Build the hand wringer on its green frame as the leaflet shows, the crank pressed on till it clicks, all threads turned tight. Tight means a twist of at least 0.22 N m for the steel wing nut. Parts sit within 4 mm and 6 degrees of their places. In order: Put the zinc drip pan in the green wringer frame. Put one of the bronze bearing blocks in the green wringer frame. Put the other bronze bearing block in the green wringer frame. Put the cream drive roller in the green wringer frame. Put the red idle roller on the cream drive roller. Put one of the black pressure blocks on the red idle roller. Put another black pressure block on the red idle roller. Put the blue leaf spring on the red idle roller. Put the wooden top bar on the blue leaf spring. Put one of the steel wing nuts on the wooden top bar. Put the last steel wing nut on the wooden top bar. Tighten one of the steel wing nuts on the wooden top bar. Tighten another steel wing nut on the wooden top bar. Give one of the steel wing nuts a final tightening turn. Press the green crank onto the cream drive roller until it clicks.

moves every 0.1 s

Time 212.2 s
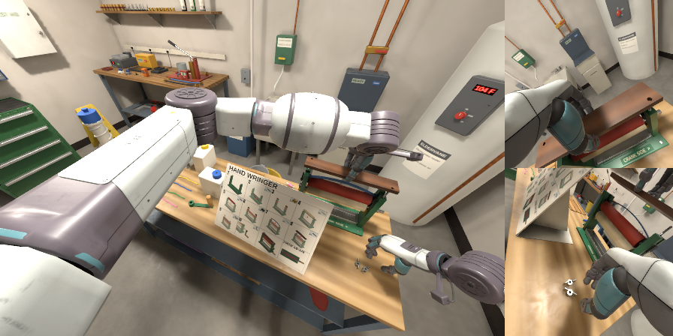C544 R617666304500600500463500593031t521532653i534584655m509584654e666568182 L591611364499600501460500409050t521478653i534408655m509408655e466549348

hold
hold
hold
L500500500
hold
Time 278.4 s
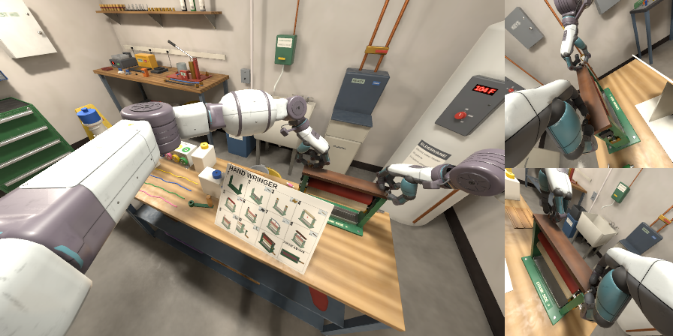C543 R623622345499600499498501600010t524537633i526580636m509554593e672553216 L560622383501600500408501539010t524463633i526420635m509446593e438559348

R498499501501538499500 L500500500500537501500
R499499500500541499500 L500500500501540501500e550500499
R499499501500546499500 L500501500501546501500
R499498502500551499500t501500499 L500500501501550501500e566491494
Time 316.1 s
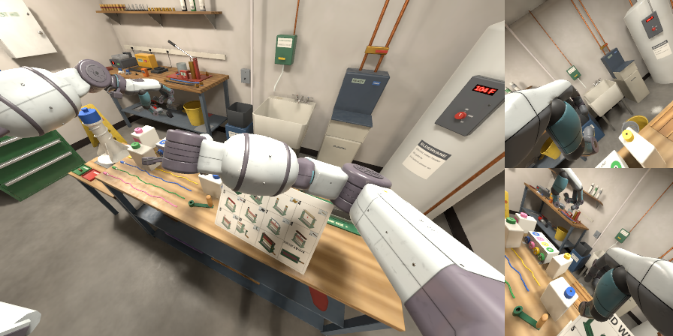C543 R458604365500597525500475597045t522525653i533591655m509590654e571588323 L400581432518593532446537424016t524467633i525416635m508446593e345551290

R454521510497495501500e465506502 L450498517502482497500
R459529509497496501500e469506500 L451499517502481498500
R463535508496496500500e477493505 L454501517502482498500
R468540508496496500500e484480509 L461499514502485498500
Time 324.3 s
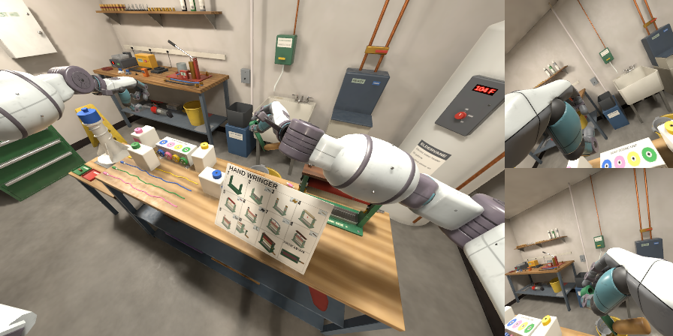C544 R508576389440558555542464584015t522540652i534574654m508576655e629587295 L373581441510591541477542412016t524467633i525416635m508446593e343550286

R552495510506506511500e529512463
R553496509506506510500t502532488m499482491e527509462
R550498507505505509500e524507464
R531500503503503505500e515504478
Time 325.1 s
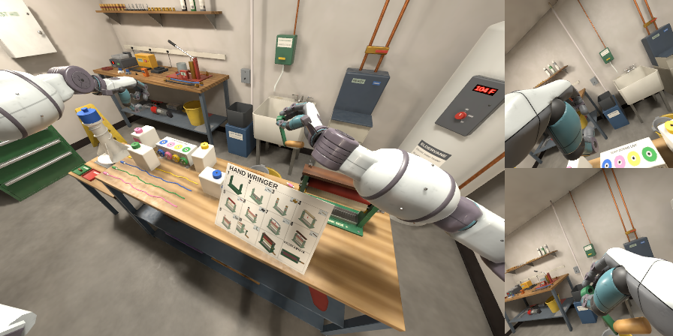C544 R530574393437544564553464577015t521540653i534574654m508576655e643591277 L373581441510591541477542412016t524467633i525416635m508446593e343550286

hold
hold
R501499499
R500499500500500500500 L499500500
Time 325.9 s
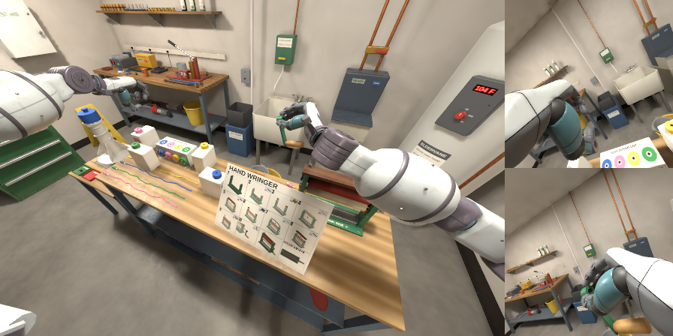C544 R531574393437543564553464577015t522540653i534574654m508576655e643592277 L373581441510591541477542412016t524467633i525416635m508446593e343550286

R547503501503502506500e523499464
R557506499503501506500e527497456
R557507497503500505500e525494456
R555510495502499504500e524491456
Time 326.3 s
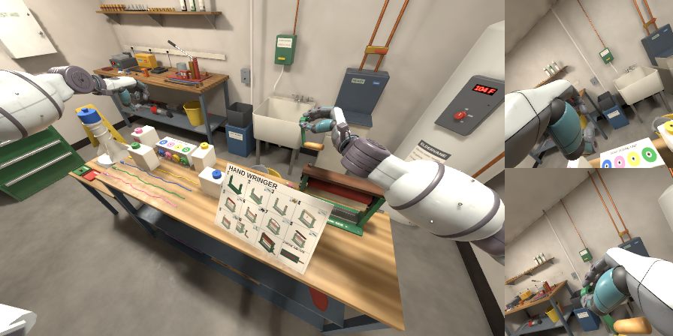C543 R555576393434535567557466574015t521539653i534574654m508575655e653590260 L373581441510591541477542412016t524467633i525416635m508446593e342550286

R552513493501498503500e522488456
R551515492501498501500e520486457
R551515490501497500500e518484459
R550519488500495500500e517483461
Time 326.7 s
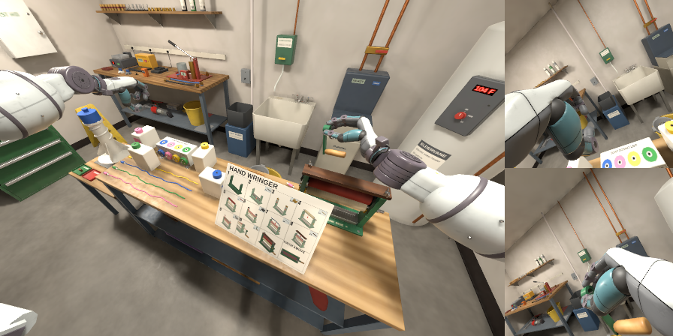C544 R577583389431533564554466577015t522539653i534574654m508575655e662585241 L373581441510591541477542412016t524467633i525416635m508446593e343550286

R551519487499495499500
R550518487499495499500
R549518487499495499500
R549520487499495499500
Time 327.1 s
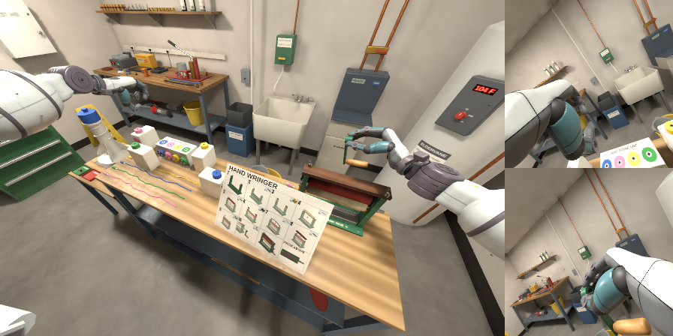C544 R599591383426535558548466581015t521539653i534574654m508575654e667579226 L373581441510591541477542412016t524467633i525416635m508446593e343550286

R549519487499495499500
R549519487499495499500
R549519487500495499500
R550519487500495499500e499503486
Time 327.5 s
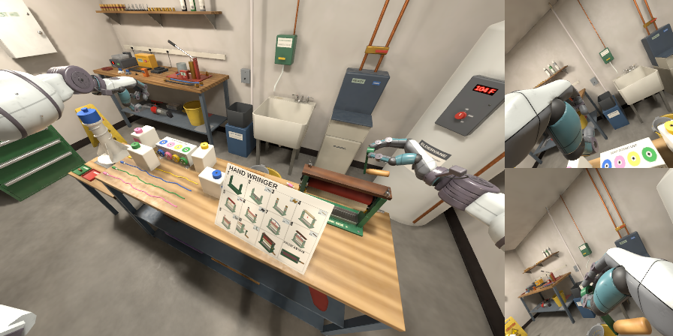C544 R620600377422536551540466585015t522539653i534574654m508575654e668578216 L373581441510591541477542412016t524467633i525416635m508446593e343550286

R549519487499494499500e500501490
R548519487499494499500e500499494
R547522485499495499500
R543525482500496501500
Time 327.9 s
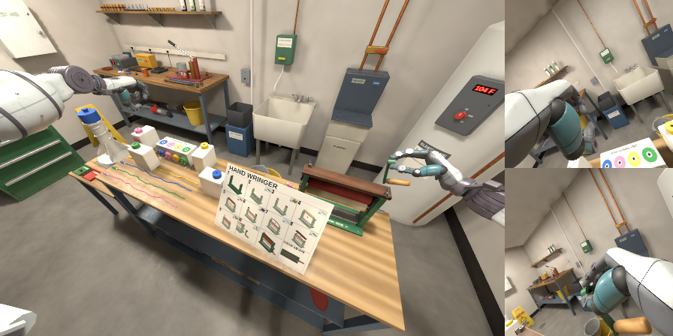C544 R641609370419537545533466588015t521539653i534574654m508575654e668579213 L373581441510591541477542412016t524467633i525416635m508446593e343550286

R536533478500496502500
R525538474502497504500t501532487m500482490
R515540470503498507500
R503545468503500509500
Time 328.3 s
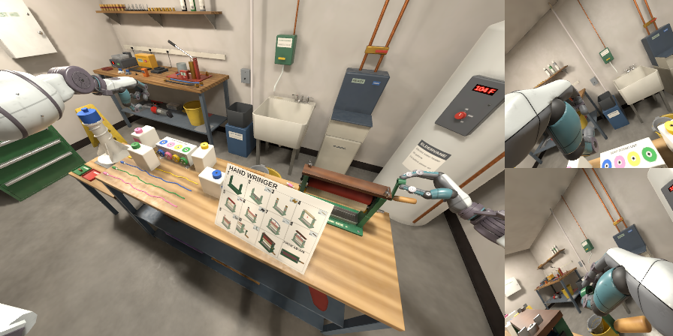C544 R651626358414529542532467588015t521539653i534574654m509576654e665587209 L373581441510591541477542412016t524467633i525416635m508446593e343550286

R494544468503501509500
R489544468503500509500
R488541469503500510500e481534483
R490535475502501508500
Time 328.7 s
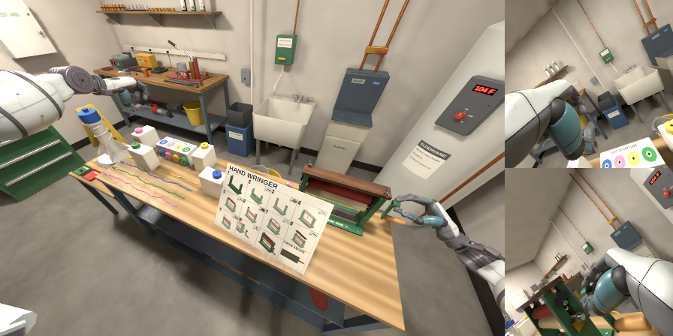C544 R646644345412515544538468587015t521539653i534574654m509576654e658600201 L373581441510591541477542412016t524467633i525416635m508446593e343550286

R492526481502501506500
R496513490
hold
R500499501500499500500
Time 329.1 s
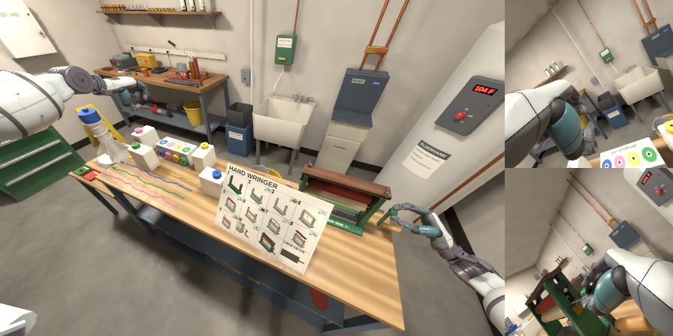C544 R645648341411511545540468586015t521539653i534573654m509576654e654606198 L373581441510591541477542412016t524467633i525416635m508446593e343550286

Rt503532487m499482491
hold
hold
hold
R499500500
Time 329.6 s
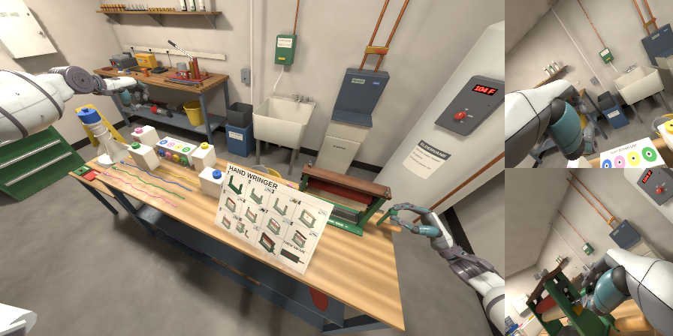C544 R645649341411511545539468586015t521539653i534573654m510576654e654606199 L373581441510591541477542412016t524467633i525416635m508446593e343550286

hold
R499499500
R499499500
hold
hold
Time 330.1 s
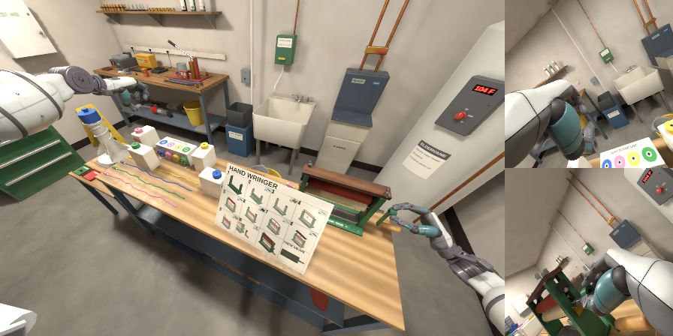C544 R644649341411511545539468586015t521539653i534573654m510576654e654606199 L373581441510591541477542412016t524467633i525416635m508446593e343550286

R497501500499500501500t504533488
R494503500498499503500
R493504499498499504500
R494504499498499503500
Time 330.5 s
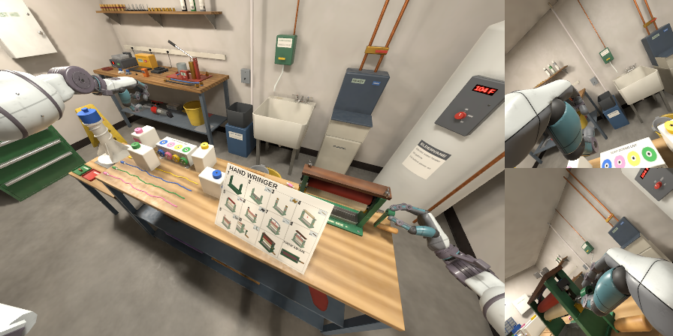C544 R642650341410508544540471587015t521539653i534573654m510576654e654607199 L373581441510591541477542412016t524467633i525416635m508446593e343550286

hold
R499500500499500501500
hold
R500500500500500500500
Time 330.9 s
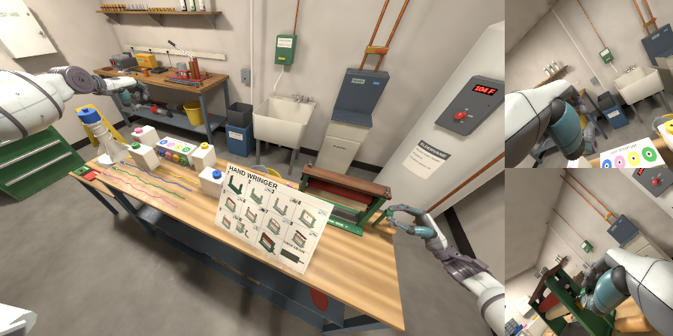C544 R642650341410507543540474588015t521539653i534573654m510576654e654607199 L373581441510591541477542412016t524467633i525416635m508446593e343550286

R499500500
R497500502500499500500
R496500503
R495500503
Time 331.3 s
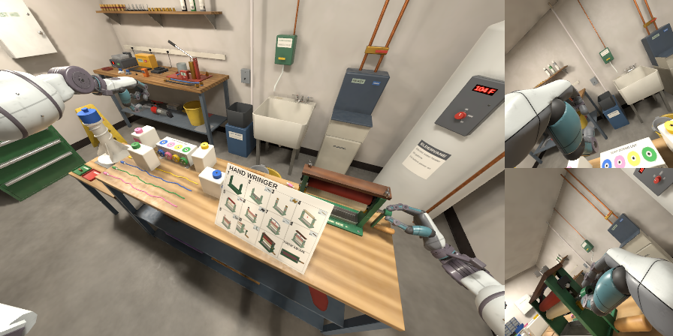C544 R640651341410507542539473588015t521539653i534573654m510576654e654607200 L373581441510591541477542412016t524467633i525416635m508446593e343550286

R494500503t505533487
R492499504
R491499504
R494499503
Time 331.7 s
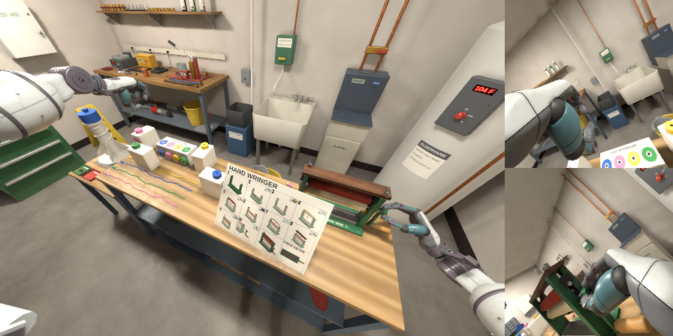C544 R637651343410507542539473588015t522539653i534574654m510576654e653608200 L373581441510591541477542412016t524467633i525416635m508446593e343550286

hold
R500499500
hold
hold
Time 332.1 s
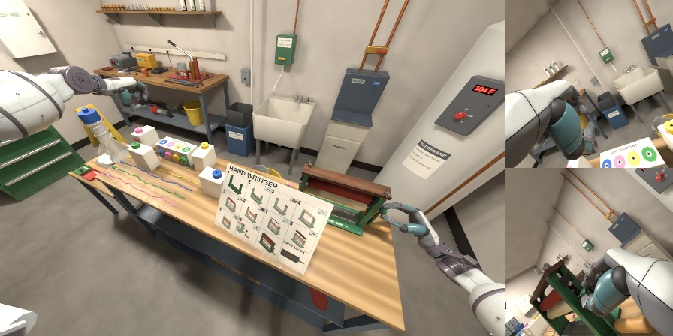C544 R637650343410507542539473588015t522539653i534574654m510576654e653608200 L373581441510591541477542412016t524467633i525416635m508446593e343550286

R498500501501500499500
R495500502502500499500
R493500503502500499500
R492500503
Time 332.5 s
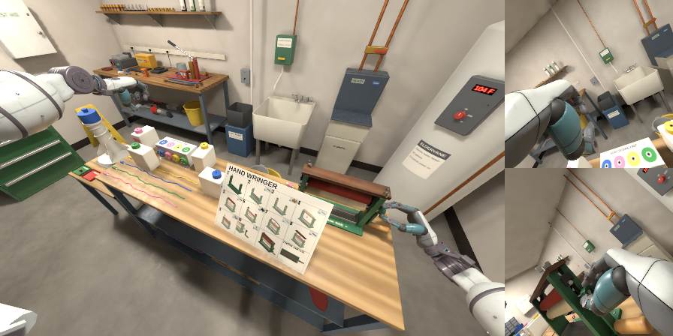C543 R636651344410507543539471587015t522539653i534574654m510575654e652609200 L373581441510591541477542412016t524467633i525416635m508446593e342550286

R490499504501500500500
R487499505
hold
R489499504t503534486i497485494m498484493
hold
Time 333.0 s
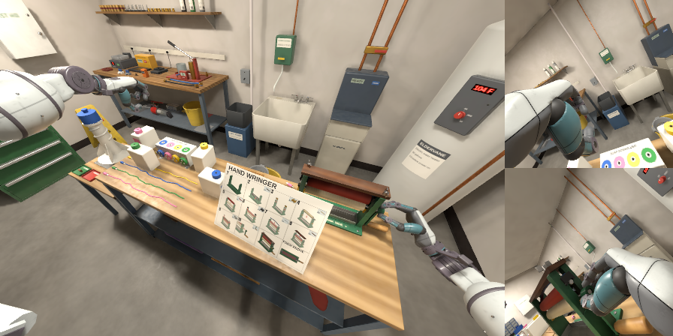C543 R634651344410507543539470587015t522539653i534573654m509575654e651610201 L372581441510591541477542412016t524467633i525416635m508446593e342550286

hold
R498500500
R505500497
R505500498
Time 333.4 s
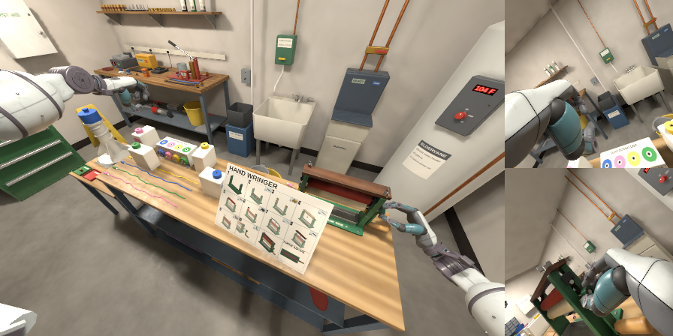C544 R636651343410507543539470587014t521539652i534573654m508575654e652610200 L373581441510591541477542412016t524467633i525416635m508446593e343550286

hold
hold
hold
hold
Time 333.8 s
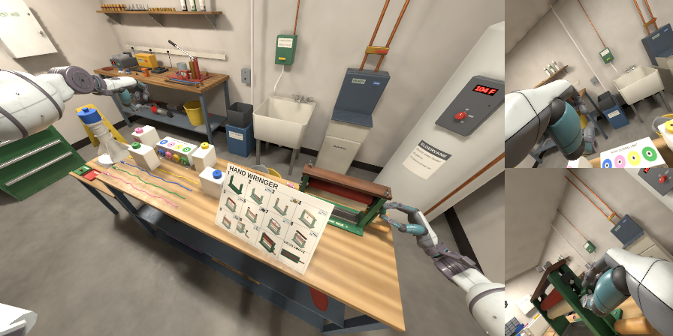C544 R636651343410507543539470587014t521539652i534574654m508575654e652610200 L373581441510591541477542412016t524467633i525416635m508446593e343550286

hold
R500500500
R498500500t503525491i497488496m500487494
R498500500t501509498i499496499m500496499
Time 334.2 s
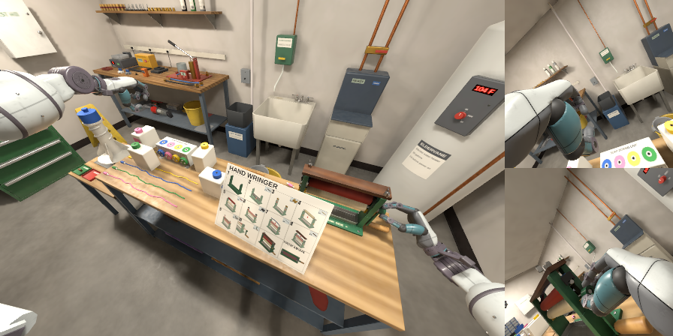C544 R636651344410507543539470587015t521540652i534574654m508576654e652610200 L373581441510591541477542412016t524467633i525416635m508446593e343550286

Rt500499500i501500500m500501500
Ri500500499
Rt500499500i500501500
Rm500501500
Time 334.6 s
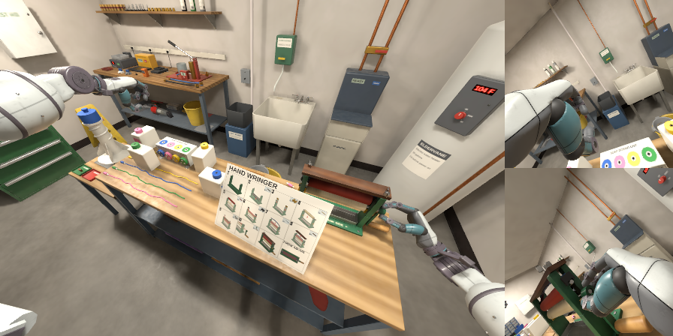C544 R636651344410507543539470587019t521537653i535575654m508577654e652610200 L373581441510591541477542412016t524467633i525416635m508446593e343550286

Rt500498500i500503500m500503500
Rt500494500i499508500m500507500
Rt500490500i500513500m501511500
Rt500491500i499512500m501510500
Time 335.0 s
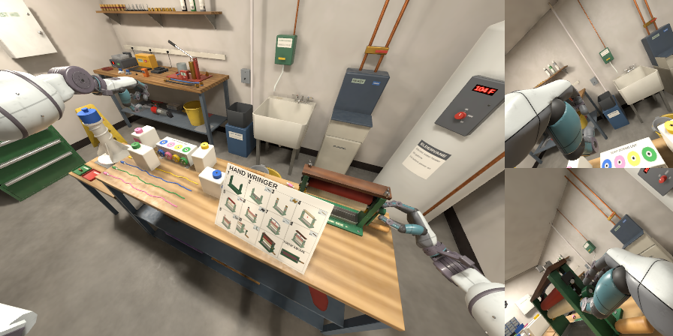C544 R635651344410507543539470587032t521532653i534583654m508584655e652610200 L373581441510591541477542412016t524467633i525416635m508446593e343550286

Ri500506500m501506500
Rm500502500
R503500499
R513499494
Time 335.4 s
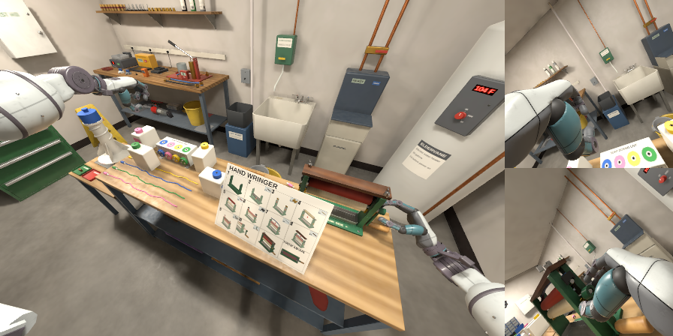C544 R636651343410507543539470587043t521526653i534590654m509590655e652610200 L373581441510591541477542412016t524467633i525416635m508446593e343550286

R524497489
R531491485
R533484484
R530475486
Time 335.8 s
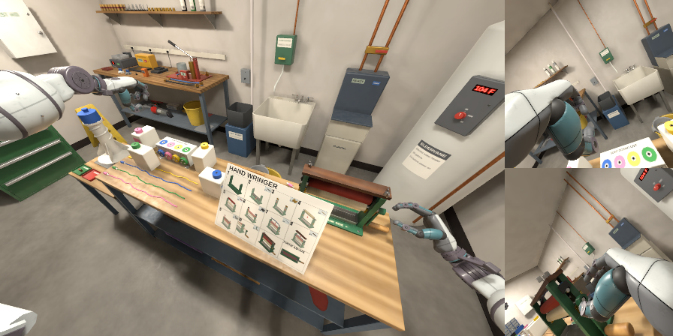C544 R648647338410507543539470587043t521526653i534590654m509590655e656603198 L373581441510591541477542412016t524467633i525416635m508446593e343550286

R525469488e511477490
R520471490e509480490
R515478492e508482494
R508488496
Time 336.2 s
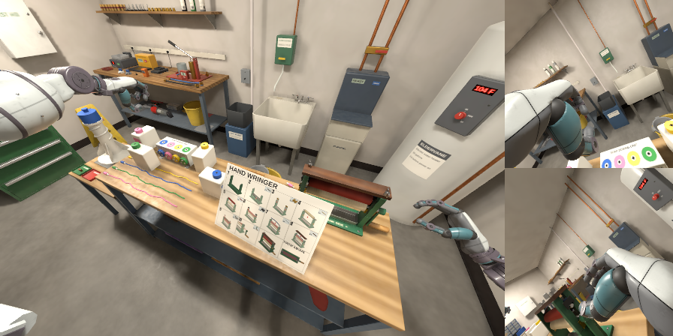C543 R657635333410507543539471587043t521526653i534590654m509590655e660594194 L373581441510591540477542412016t524467633i525416635m508446593e343550286

hold
R500501500
R500500501501500500500
hold
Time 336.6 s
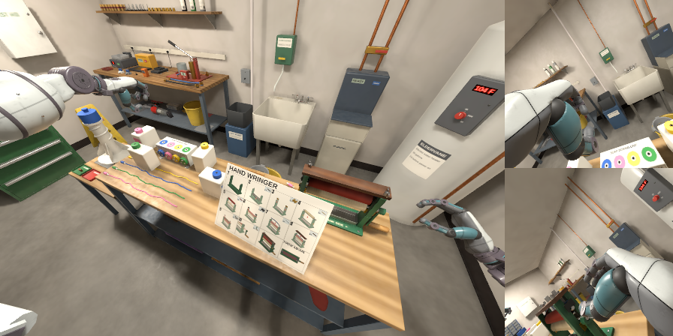C544 R658634333410507543539470587043t521526653i534590654m509590655e661593194 L373581441510591541477542412016t524467633i525416635m508446593e343550286

hold
hold
hold
hold
